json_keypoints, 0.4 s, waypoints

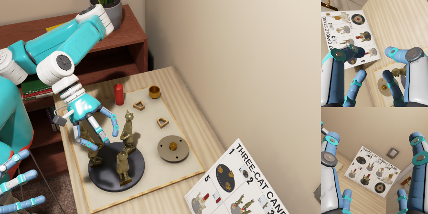R 405 -172 482, 74 67 -7, 63 -73 -25, 126, tips 0 -73 123, 72 0 123, 0 72 123, -72 0 123. L 445 55 347, 63 -36 -69, -66 -72 -22, 46, tips 0 30 122, 29 0 122, 0 -29 122, -29 0 122. Base. Camera 674 -409 1024, -12 66 -74, 98 21 2
{"right": {"points": [315.8, -251.5, 491.0, 358.5, -118.0, 500.5, 451.2, -225.0, 464.4], "thumb": [0.0, -72.5, 123.2], "index": [72.4, 0.0, 123.3], "middle": [0.0, 72.4, 123.3], "ring": [-72.4, 0.0, 123.3]}, "left": {"points": [369.0, 98.8, 429.2, 423.1, 31.5, 339.6, 466.2, 78.7, 354.1], "thumb": [0.0, 30.4, 122.5], "index": [28.9, 0.0, 122.4], "middle": [0.0, -28.6, 122.5], "ring": [-28.9, 0.0, 122.3]}, "base": [0.0, 0.0, 0.000]}

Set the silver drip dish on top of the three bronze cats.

{"right": {"points": [315.0, -252.0, 491.1, 357.7, -118.5, 500.7, 450.5, -225.5, 464.8]}, "left": {"points": [427.8, 155.7, 384.6, 479.1, 104.5, 283.1, 504.4, 167.3, 286.9], "thumb": [0.0, 30.7, 123.4], "index": [30.8, 0.0, 123.1], "middle": [0.0, -30.6, 123.2], "ring": [-30.8, 0.0, 123.0]}, "base": [0.4, 0.0, 0.000]}
